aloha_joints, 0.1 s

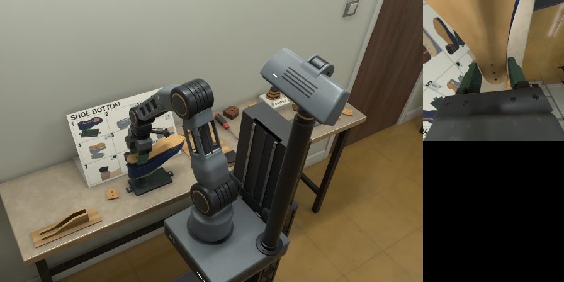R joints 84 17 120 9 42 91, 121 -383 171, 11 -1 -99, 4 100 -1, 53. Torso joints 529. Base. Camera 639 658 1293, -48 -57 -67, -81 59 7
[1.467, 0.302, 2.094, 0.165, 0.730, 1.597, 0.56, 0.529, 0.000, 0.000, 0.000]

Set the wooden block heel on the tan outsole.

[1.467, 0.302, 2.094, 0.165, 0.730, 1.597, 0.81, 0.529, 0.000, 0.000, 0.000]
